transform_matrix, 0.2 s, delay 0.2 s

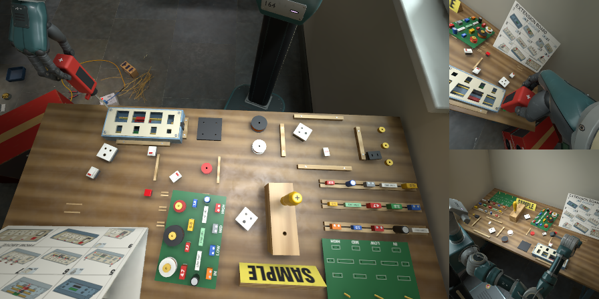R 558 -405 251, 3 0 -100, 97 23 3, 35, tips 14 20 124, 23 70 126, 5 70 125, -10 43 56, -21 42 51. Base. Camera 734 93 667, -30 -12 -95, -40 92 1
matrix: -0.229 0.973 0.029 0.558 0.974 0.229 0.003 -0.405 -0.003 0.029 -1.000 0.251; gripper: 0.035; thumb: 0.014 0.020 0.124; index: 0.023 0.070 0.126; middle: 0.005 0.070 0.125; ring: -0.010 0.043 0.056; little: -0.021 0.042 0.051
base: 0.000 0.000 0.000

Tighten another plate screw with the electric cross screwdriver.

matrix: -0.228 0.973 0.029 0.559 0.974 0.228 0.004 -0.405 -0.003 0.029 -1.000 0.241; gripper: 0.020; thumb: 0.018 0.062 0.109; index: 0.021 0.049 0.119; middle: 0.005 0.050 0.117; ring: -0.010 0.044 0.056; little: -0.022 0.042 0.051
